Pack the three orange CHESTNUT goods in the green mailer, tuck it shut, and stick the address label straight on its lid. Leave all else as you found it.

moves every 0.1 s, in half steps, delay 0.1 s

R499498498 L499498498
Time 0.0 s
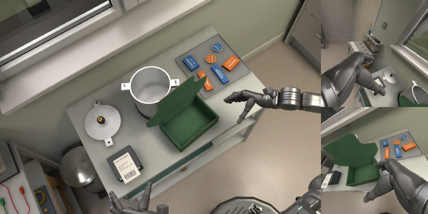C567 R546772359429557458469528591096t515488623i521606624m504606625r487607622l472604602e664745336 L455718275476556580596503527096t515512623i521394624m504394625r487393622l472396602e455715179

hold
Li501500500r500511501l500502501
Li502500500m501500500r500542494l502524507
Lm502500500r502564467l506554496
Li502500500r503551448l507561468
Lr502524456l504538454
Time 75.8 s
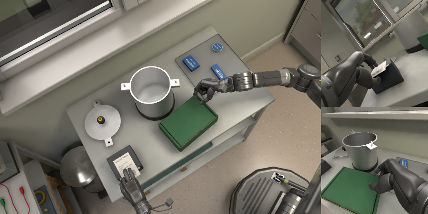C567 R512787379452579461436500577012t515527625i515566626m507543574r490540566l478539560e625776394 L437801300460564566533577445032t514477624i524430625m507430625r490460566l478461560e517782200

L505492496t500496500i500506500m500505500
L505492496t500495500i500506500m500505500
L506492494t500495500i500506500m500505500
L506492494t500495500i500506500m500505500
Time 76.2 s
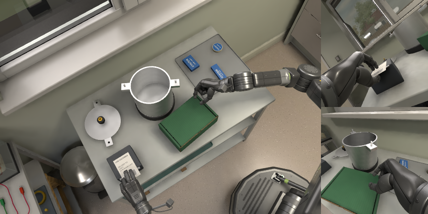C567 R512787379452579461436500577012t515527625i515566626m507543574r490540566l478539560e625776394 L438800299460564566533577445020t515471624i524438626m507437625r490460566l478461560e517782199

L506492494t500495500i500506500m500505500
L505492496t500495500i500506500m500505500
Lt500495500i500506500m500505500
Lt500495500i500506500m500505500
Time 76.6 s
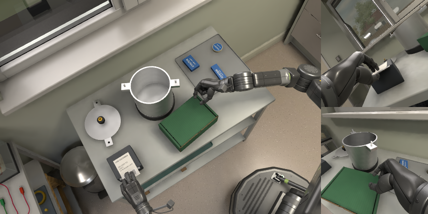C567 R512787379452579461436500577012t515527625i515566626m507543574r490540566l478539560e625776394 L438799298460564566533577445008t515466625i524444626m507442625r490460566l478461560e518781197

Lt500495500m500505500
L502496499t500495500m500504500
L502492499t500496498i499504498m500501499l501500499
L503486501503500501500t501492497i498506498m499502498r500500498l501499498
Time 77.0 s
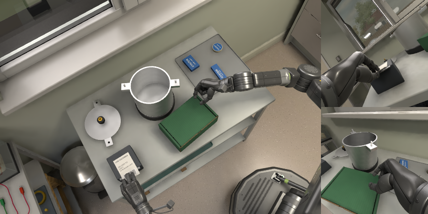C567 R512787379452579461436500577012t515527625i515566626m507543574r490540566l478539560e625776394 L438798298460564566533577445000t515462625i524448626m507447626r490460566l478461560e518781197

L503474501505500502500t501489495i498508497m499504497r500500497l501499497
L504460501506500504500
L510450503508500506500i498508497m500505498r500500497l501500497
L517442511508498506500t501491497r500500497
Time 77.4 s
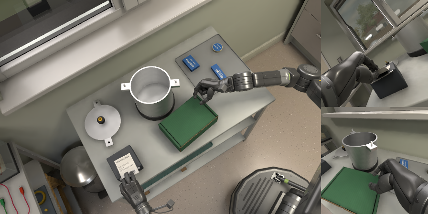C567 R512787379452579461436500577012t515527625i515566626m507543574r490540566l478539560e625777394 L438794298460562567532578447000t515460623i524450626m506448625r490460563l479460557e518780197

L528446526508498504500l500500498
L541450538506498504500r500500497l500500498
L556462550504498505500
L566468559503496503500r500499497l500499498
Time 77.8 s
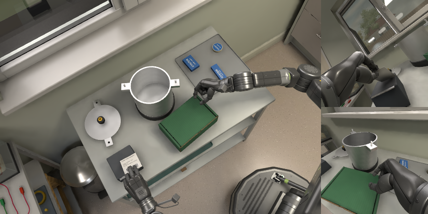C567 R512787379452579461436500577012t515527625i515566626m507543574r490540566l478539560e625776394 L444783304456557570530582452000t515460624i524450626m507448625r490460560l479460554e517778195

L572478564503496503500e488492515
L572484565503496503500e487498524
L572490565503496503500r500499498l500499498e488508532
L575494567505496502500e491518539
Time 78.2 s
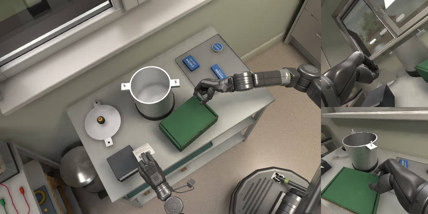C567 R512787379452579461436500577012t515527625i515566626m507543574r490540566l478539560e625776394 L457779315453554570530584454000t515460624i524450626m507448625r490459558l478459553e515776198

L575496567503496503500e493524545
R502498499 L575496567503496503500r500498499e494528553
L575498567503496501500
L574498565503496501500
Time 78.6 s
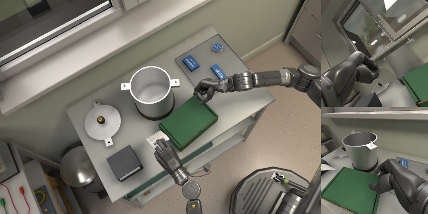C567 R512787379452579461436500577012t515527625i515566626m507543574r490540566l478539560e625776394 L474778330450551570530586458000t515460624i524450626m507448625r490458556l478459551e514781206

L574498565503496503500
L574498565503496503500e507536572
L572500565503496503500e511534577
L572500564503496503500e516534579
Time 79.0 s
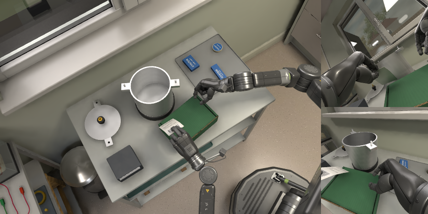C567 R512787379452579461436500577012t515527625i515566626m507543574r490540566l478539560e625776394 L489779343447549569530587461000t515460624i524450626m507448625r490457556l478459551e515788220

L565502557503496501500e520532574
L554502549503498501500e519526563
L538500535503498501500e516518545
L527500522e511512530
